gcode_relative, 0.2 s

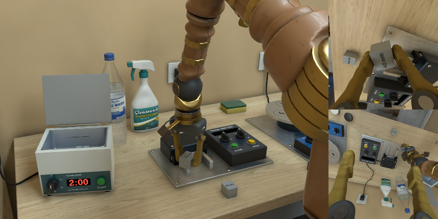R 429 45 1360, 0 0 -100, 0 100 0, 100. L 486 205 997, 4 -6 -100, 83 56 0, 34. Camera -228 579 1483, 85 -36 -39, -39 -92 0

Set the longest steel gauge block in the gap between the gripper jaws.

T2 G91 G1 X15.6 Y-14.4 Z-0.6 A-0.1 B-0.1 C-7.7 S23.1
